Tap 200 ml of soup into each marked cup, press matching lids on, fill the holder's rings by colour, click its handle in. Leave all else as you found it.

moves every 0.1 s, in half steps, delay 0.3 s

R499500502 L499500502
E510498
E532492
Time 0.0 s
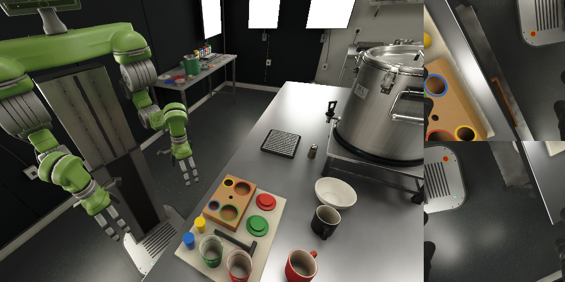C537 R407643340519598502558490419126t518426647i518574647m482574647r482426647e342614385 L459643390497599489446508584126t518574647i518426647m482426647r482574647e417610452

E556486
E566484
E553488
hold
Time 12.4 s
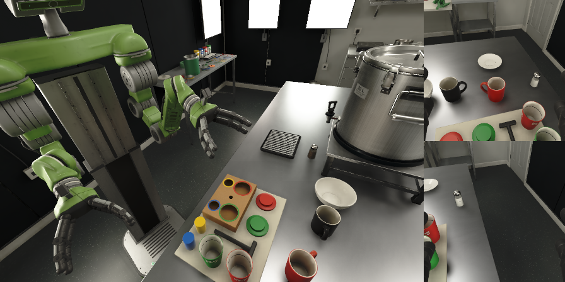C537 R425608303565538434429500430126t518426647i518574647m482574647r482426647e340630388 L506583362565538434429500430126t518574647i518426647m482426647r482574647e432621436

B501522501
R504498509 B501528502
B501534502
B501538502
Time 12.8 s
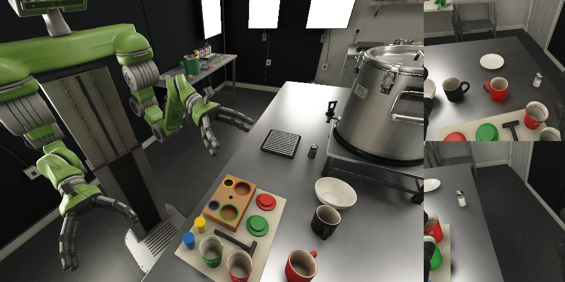C537 R429608307566538434429501429126t518426647i518574647m482574647r482426647e345630392 L510583366565537434429500430126t518574647i518426647m482426647r482574647e437621440

B501543502
B501548503
B501552503
B501555504
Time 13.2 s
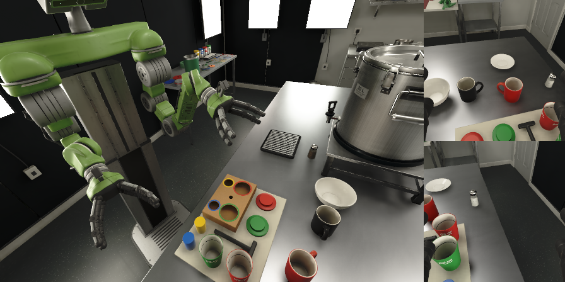C537 R443608319566538435430500429126t518426647i518574647m482574647r482426647e357630404 L523583379566538435430500429126t518574647i518426647m482426647r482574647e449621452

B501559504
B501562504
B501564503
B501565504
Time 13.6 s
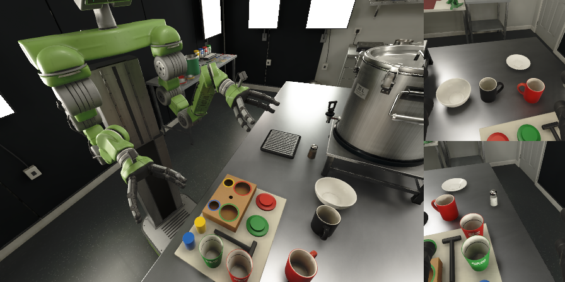C537 R461608336567538436430500428126t518426647i518574647m482574647r482426647e374630420 L540583397567538436430500428126t518574647i518426647m482426647r482574647e466621469

B501566504
B501567504
B502567504
B502566504
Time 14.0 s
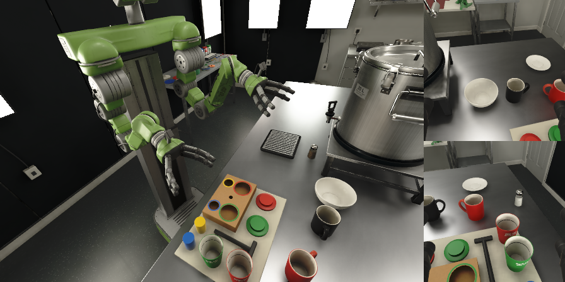C537 R483608357567538436431500427126t518426647i518574647m482574647r482426647e395630440 L561583419567538436431500427126t518574647i518426647m482426647r482574647e486621490

B501565504
B501563504
B501561504
B501559504
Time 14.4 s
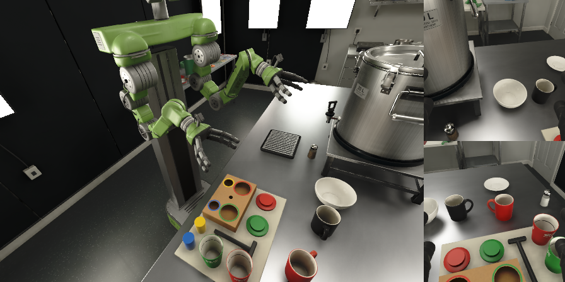C537 R504608379568538437432500427126t518426647i518574647m482574647r482426647e415630460 L583583441568538437432500427126t518574647i518426647m482426647r482574647e506621511

B501556503
B501551503
B501547503
B501543503
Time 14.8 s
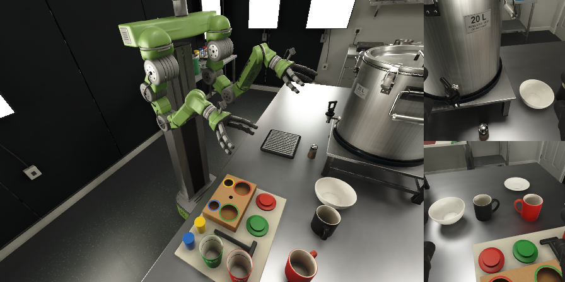C537 R524608398569538438433500426126t518426647i518574647m482574647r482426647e434630478 L601583462569538438433500426126t518574647i518426647m482426647r482574647e523621531

B501538502
B501532502
B501527501
B500521501
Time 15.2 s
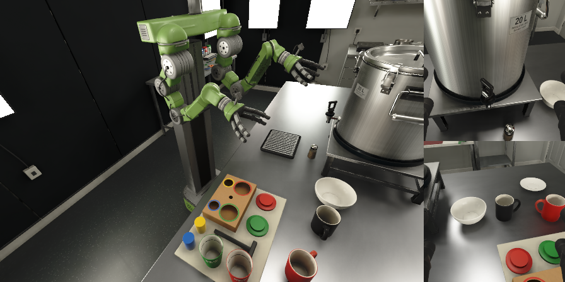C537 R538608412569538438433500425126t518426647i518574647m482574647r482426647e447630492 L615583477569538438433500425126t518574647i518426647m482426647r482574647e536621545

B500515501
B500509501
hold
hold
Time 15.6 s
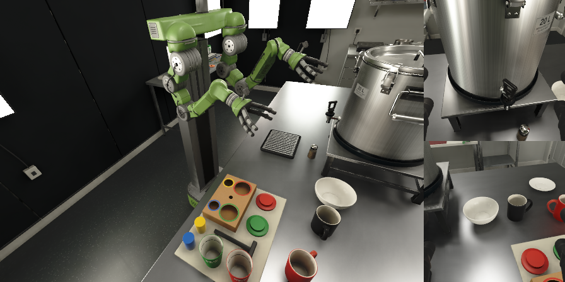C537 R545608420569538439434500425126t518426647i518574647m482574647r482426647e454630499 L622583484569538439434500425126t518574647i518426647m482426647r482574647e543621552

hold
R497504499 L497502499
R499514503e500516500 L499514503e500516500
R500528504e500532500 L500530504e500532500
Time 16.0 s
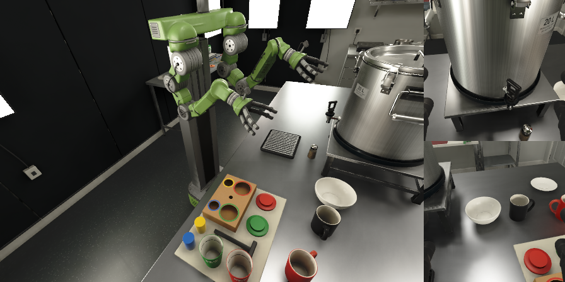C537 R545608420570538439434500425126t518426647i518574647m482574647r482426647e454630499 L621583484569538439434500425126t518574647i518426647m482426647r482574647e543621553

R499542503e498540501 L500544504e498542501
R498548501e495542503 L499550503e495546503
R498548501e497544502 L497548502e497546502
R498544501e500546500 L496544500e498544501
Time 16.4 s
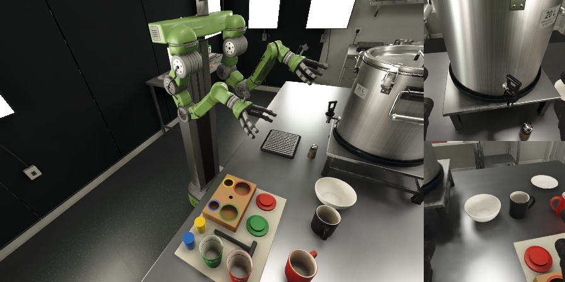C537 R545614420570538439434500425126t518426647i518574647m482574647r482426647e454635500 L622589485569538439434500425126t518574647i518426647m482426647r482574647e543627553

R496542500e500544500 L497542499e500544500
R497540502e500544500 L498540501e502544499
R499542503e502544499 L499540503e502544499
R501544502e502544499 L499544503e500544500
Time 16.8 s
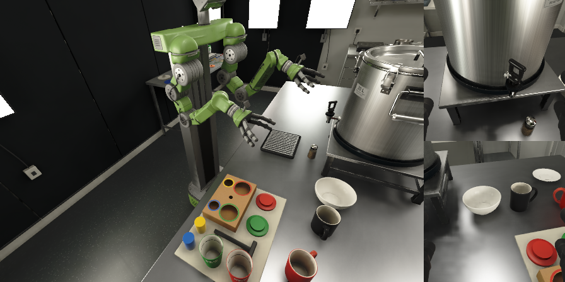C537 R545625420570538439434500425126t518426647i518574647m482574647r482426647e453645500 L622600484569538439434500425126t518574647i518426647m482426647r482574647e542637554

R498540501e502544499 L498540501e502542499
R498526501e506540494 L498526501e506534494
R498510501e506522494 L498510501e506518494
hold
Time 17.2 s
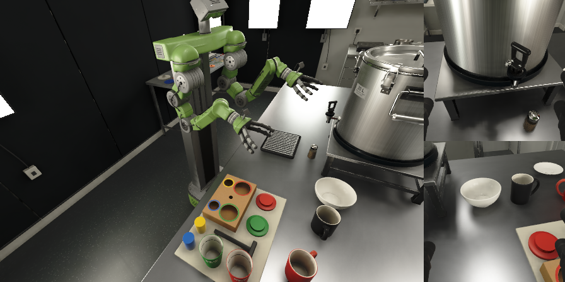C537 R545634420570538439434500425126t518426647i518574647m482574647r482426647e454654500 L622609485569538439434500425126t518574647i518426647m482426647r482574647e543646554

L497498502
hold
hold
R497488488500502500500t500502500i500498500m500498500r500502500 L506492487501498502500t500498500i500502500m500502500r500498500
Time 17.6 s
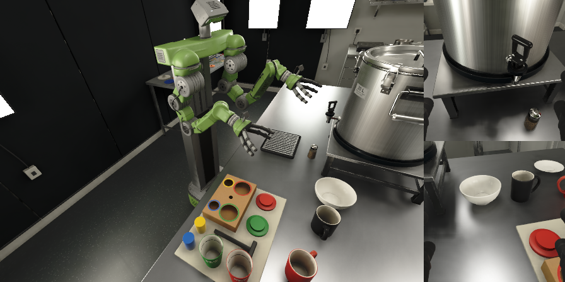C537 R545635420570537439434500425126t518426647i518574647m482574647r482426647e454657499 L622610484569538439434500425126t518574647i518426647m482426647r482574647e543649553

R497472469t500508500i500492500m500492500r500508500 L517482470503494505500t500492500i500508500m500508500r500492500
R497456447501504502500t500512500i500488500m500488500r500512500 L527472454506490510500t500488500i500512500m500512500r500488500
R493446431503508501500t500511500i500489500m500489500r500511500 L536468441508488512500t500489500i500511500m500511500r500489500
R485440417503510501500t500508500i500491500m500491500r500509500 L539462435510486512500t500492500i500511500m500511500r500489500
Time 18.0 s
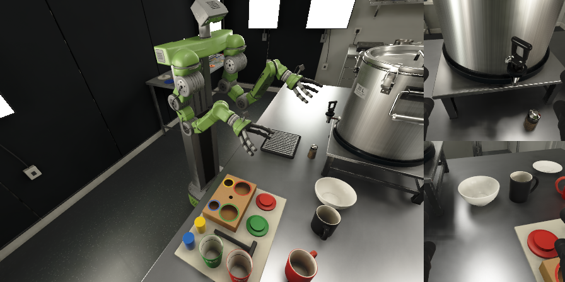C537 R545632417569537438433500426126t518429647i518571647m482571647r482429647e457657497 L623608482570539440435500424126t518571647i518429647m482429647r482571647e546646549

R477442413502510503500t500505500i500496500m500496500r500504500 L538460433510486512500t500494500i500511500m500511500r500489500
R468448409502510503500t500499500i500499500m500499500r500501500 L534458435508488512500t500495500i500511500m500511500r500489500
R460456409503512501500t500507502i500480501m500480501r500520501 L533462441506488510500t500495500i500511500m500511500r500489500
R454464410503512501500t500498500i500499500m500499500r500501500 L526470455505490508500t500493500i500511500m500511500r500489500
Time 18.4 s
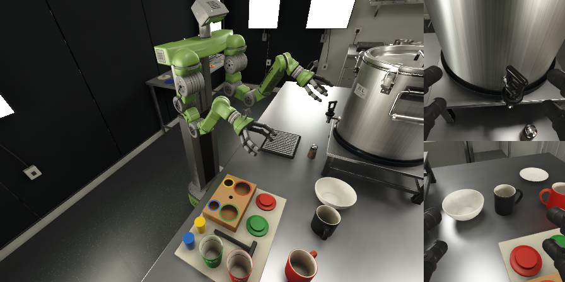C537 R542621400564540435429500430101t518442647i518558647m482558647r482442647e470652483 L632602468571550451443500418098t518558647i518444647m482444647r482556647e557632534

R449470409501512502500t500502500i500497500m500497500r500503500 L517478470503494505500t500492500i500511500m500511500r500489500
R443480411502512503500t500499499i500509499m500508499r500492499 L507488488501496502500t500491500i500511500m500511500r500488500
R439490413502514503500t500501499i500505499m500505499r500495499e498480442 L502496499t500491500i500512500m500512500r500488500
R437498417501514502500e497486447 L499498503500500500500t500491500i500512500m500512500r500488500
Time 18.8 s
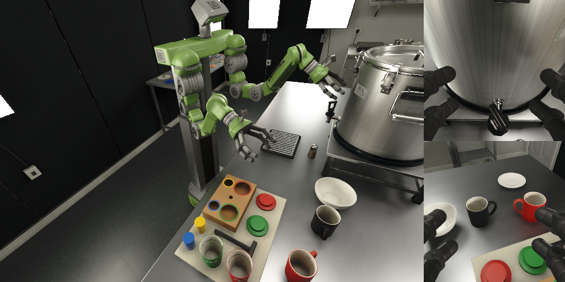C537 R533613379559542431423501436094t518442648i518552648m482552648r482448648e474644469 L638595458571557458449500414077t518550647i518457647m482457647r482543647e563619523

R435506418501514502500e490488452 Lt500492500i500512500m500512500r500489500
R432516420502514503500e487492458 Lt500489500i500506500m500506500r500494500
R430528424502514503500 Lt500488500i500505500m500505500r500495500
R428540432501512502500 Lt500495499i500502499m500502499r500498499
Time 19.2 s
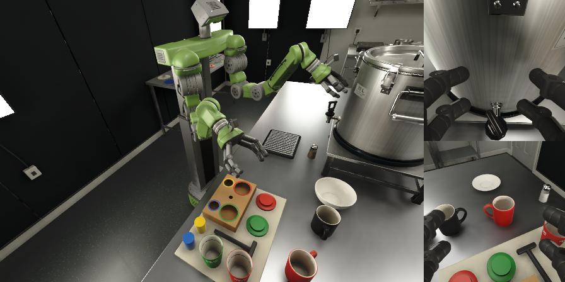C537 R519612360551545427418501443097t518443647i518557647m482557647r482443647e473640457 L638595457571557459450500414053t518539647i518470647m482470647r482530647e563618522

R428550439501512502500 Lt500489497i500519494m500519494r500481494
R432564449501510502500 Lt500497500i500501500m500501500r500499500
R434572457501510502500 Lt500492499i500509498m500509498r500490498
R436580467501508502500 Lt500500501i500491502m500491502r500509502
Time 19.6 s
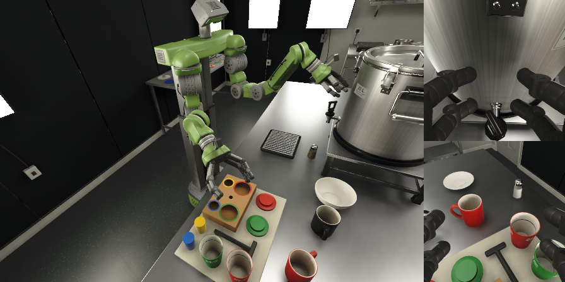C537 R503621344544548424413501450098t518443647i518557647m482557647r482443647e469640451 L638595457571557459450500414035t518528646i518478646m482478646r482522646e563618522

R442582476501508502500
R446582482501508502500 Li500493502m500493502r500508502
R453574485
R463556491499504503500
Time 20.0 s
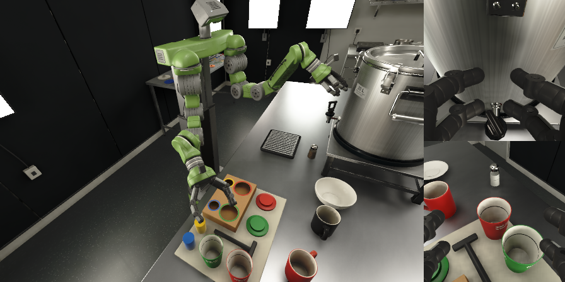C537 R489638335539549422410501455098t518443647i518557647m482557647r482443647e464645451 L638595457571557459450500414030t518524646i518478646m482478646r482522646e563618522

R475536495
R488516500500502500500
R497504502
hold
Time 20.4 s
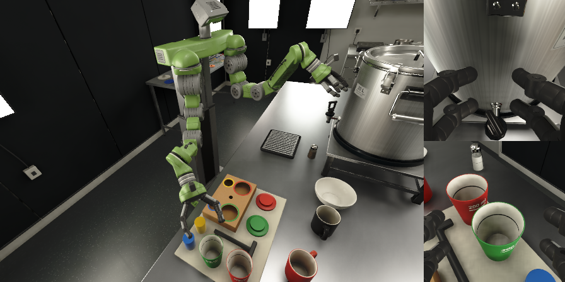C537 R481651332536550421409500458098t518443647i518557647m482557647r482443647e462649453 L638595457571557459450500414033t518525646i518475647m482475647r482525647e563618522

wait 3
R500496504 L500500504
R502496506 L502500506
hold
hold
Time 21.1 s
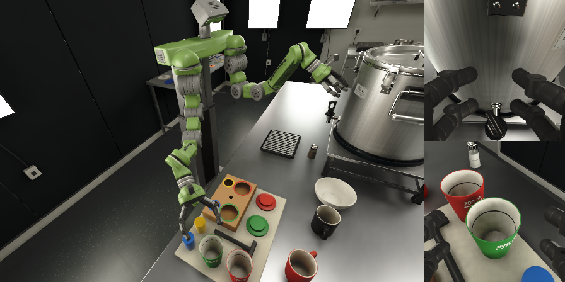C537 R481652332536550421409500458098t518443647i518557647m482557647r482443647e462649453 L638595457571557459450500414033t518525646i518475647m482475647r482525647e563618522

hold
hold
R503510493
R509524485
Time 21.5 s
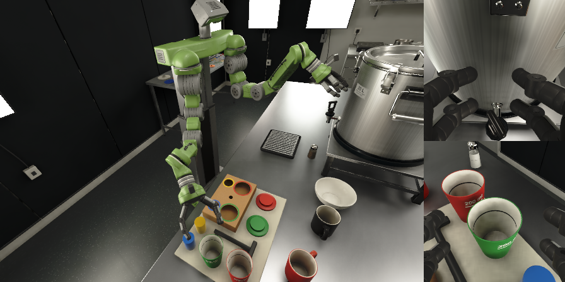C537 R481652332536550421409500458098t518443647i518557647m482557647r482443647e462649454 L638595457571557459450500414033t518525646i518475647m482475647r482525647e563618522

R514536477
R515544471
R513542472
R512538478
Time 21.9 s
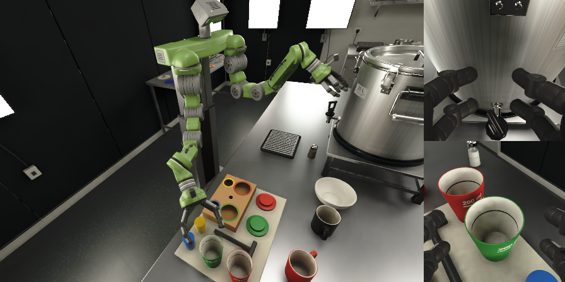C537 R483657329536550421409500458098t518443647i518557647m482557647r482443647e463649452 L638595457571557459450500414033t518525646i518475647m482475647r482525647e563618522

R511528484
R507520488
R502508496
hold
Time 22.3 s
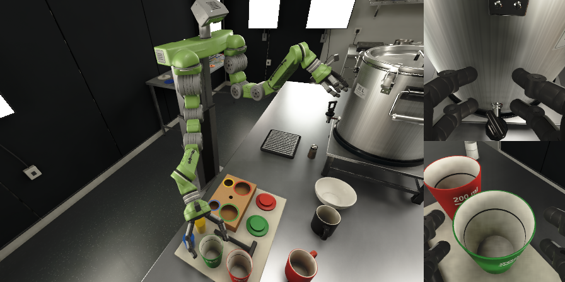C537 R486666323536550421409500458098t518443647i518557647m482557647r482443647e464649448 L638595457571557459450500414033t518525646i518475647m482475647r482525647e563618522

R499498503
hold
Rt500505500i500498500m500498500r500502500
Rt500511500i500492500m500492500r500508500
Rt500513500i500488500m500488500r500512500
Ri500488500m500488500r500512500
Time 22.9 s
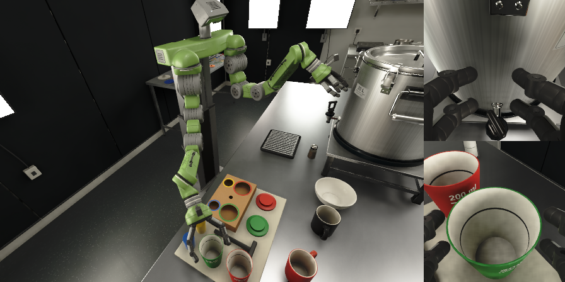C537 R486667322536550421409500458098t518443647i518557647m482557647r482443647e464649448 L638595457571557459450500414033t518525646i518475647m482475647r482525647e563618522

Ri500488500m500488500r500512500
Rt500502500i500488500m500488500r500512500
Rt500493500i500498500m500498500r500502500
Rt500499500i500493499m500495499r500506499
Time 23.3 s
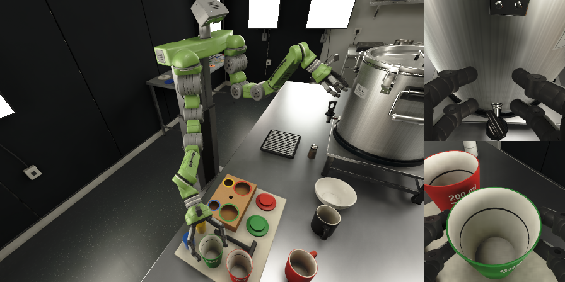C537 R486667322536550421409500458073t518456647i518545647m482545647r482455647e464649448 L638595457571557459450500414033t518525646i518475647m482475647r482525647e563618522

Rt500506500i500488499m500489499r500513499
Rt500509500i500483498m500485498r500517498
hold
Rt500506500
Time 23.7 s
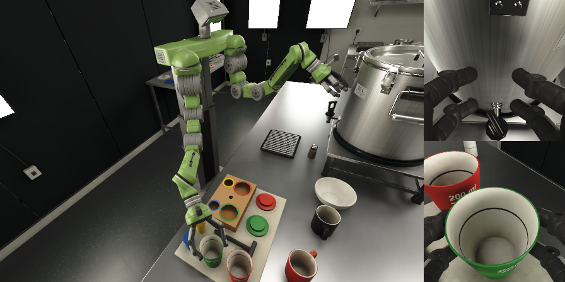C537 R486667322536550421409500458073t518453647i518542647m482540646r482458647e464649448 L638595457571557459450500414033t518525646i518475647m482475647r482525647e563618522

R500494504 L500500504
R503478505 L499512506
R508462512 L500526507
R524448530500496500500 L500532507
R542444551500490500500 L502532506
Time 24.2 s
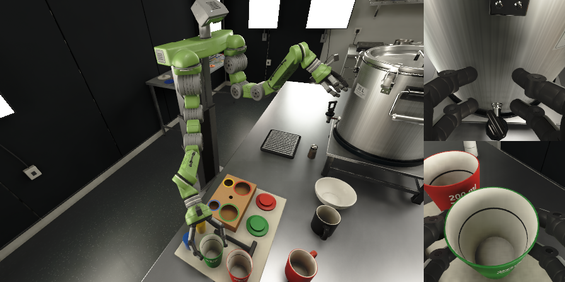C537 R486666322536550421409500458070t518455647i518540647m482538646r482459647e464649448 L638595457571557459450500414033t518525646i518475647m482475647r482525647e563619523

R554444565499488498500 L500530504
R559448574500488500500 L499526506
R564452578500486500500 L498522504
R567454578500486500500e514508534 L499520503
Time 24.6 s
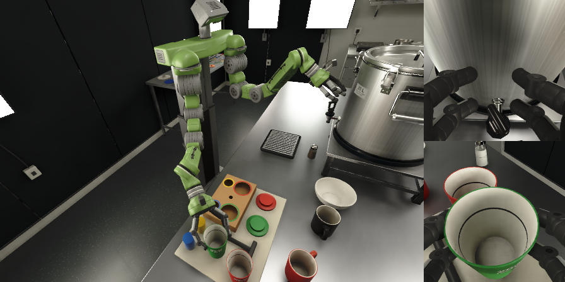C537 R492656330539550423411500455069t518455647i518540647m482538646r482459647e466649453 L639602458571557459450500414033t518525646i518475647m482475647r482525647e561624525

R567460578500486500500 L499512503
R568466580500484500500
R569472582499484498500
R570480583502484499500 L499498503
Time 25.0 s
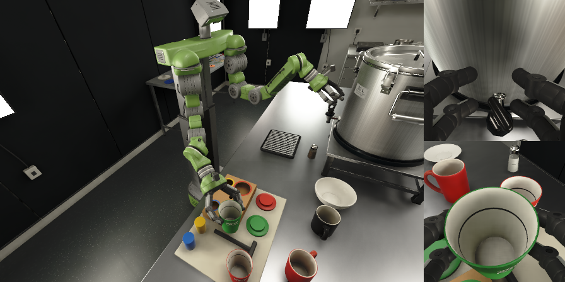C537 R506646346546550426415499447069t518455647i518540647m482538646r482459647e468650461 L638607458571557459450500414033t518525646i518475647m482475647r482525647e561627526

R571486585502484499500
R573492584500484500500
R573498584500484500500
R570500583500484500500 L499498503
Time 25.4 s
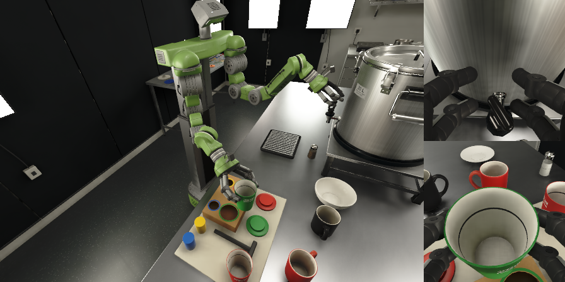C537 R521641363554550432422500438069t518455647i518540647m482538646r482459647e470651470 L638607458571557459450500414033t518525646i518475647m482475647r482525647e561627526

R570498583502484499500
R570498583502484499500
R570500583500484500500
R571500585500484500500
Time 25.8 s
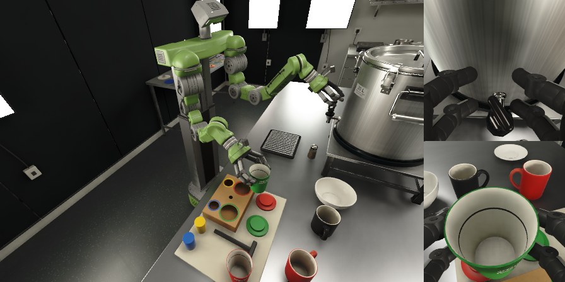C537 R537641381560550438429499430069t518455647i518540647m482538646r482459647e471652478 L639607458571557459450500414033t518525646i518475647m482475647r482525647e561627526

R570498583500484500500
R569498582501486497500
R570498583501486497500
R570500583500484500500
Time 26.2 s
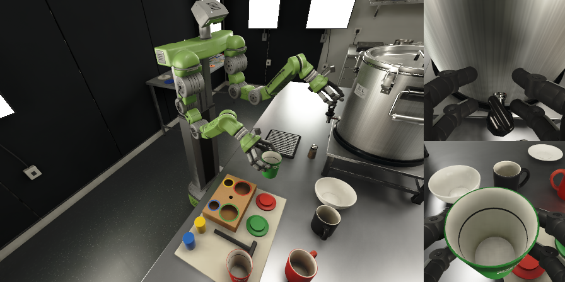C537 R553641399567550445437499422069t518455647i518540647m482538646r482459647e470652483 L639607458571557459450500414033t518525646i518475647m482475647r482525647e561627526

R569500582500484500500
R569500582500484500500
R570500583502484499500
R570500583502484499500
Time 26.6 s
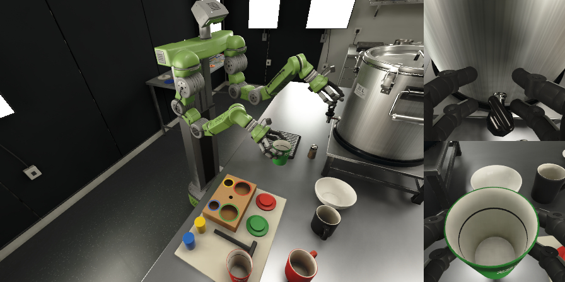C537 R569641417572550452445499416069t518455647i518540647m482538646r482459647e472652485 L639607458571557459450500414033t518525646i518475647m482475647r482525647e561627526

R569504582500484500500
R569506582500484500500
R569508582500486500500
R567510583500486500500
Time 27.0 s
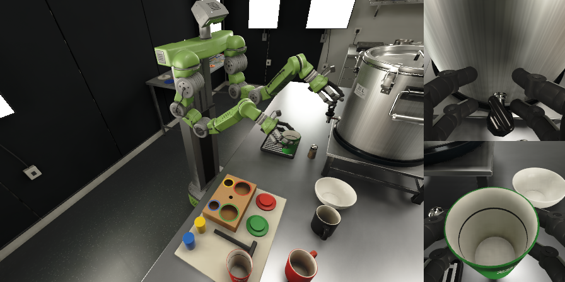C537 R584641435577550461455500411069t518455647i518540647m482538646r482459647e477651485 L639607458571557459450500414033t518525646i518475647m482475647r482525647e561627526

R567514583502484499500
R568518580502484499500
R567520578500486500500
R566520574499486498500
